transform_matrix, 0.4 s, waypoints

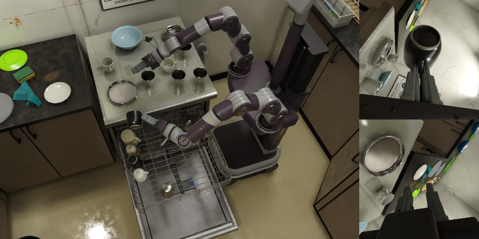R 642 -175 1054, 83 -7 -55, 47 63 62, 27. L 664 66 999, 62 -78 -5, 27 15 95, 8. Base. Camera 753 857 2241, -16 -50 -85, -95 31 0
right matrix: -0.301 0.468 0.831 0.642 0.777 0.625 -0.070 -0.175 -0.552 0.625 -0.552 1.054; gripper: 0.027
left matrix: 0.736 0.267 0.623 0.664 0.605 0.154 -0.781 0.066 -0.304 0.951 -0.048 0.999; gripper: 0.008
base: 0.000 0.000 0.000

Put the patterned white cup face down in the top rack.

right matrix: -0.390 0.486 0.782 0.691 0.560 0.799 -0.218 -0.316 -0.731 0.353 -0.584 0.997
left matrix: 0.566 0.319 0.761 0.663 0.823 -0.154 -0.547 0.114 -0.057 0.935 -0.349 0.909; gripper: 0.000
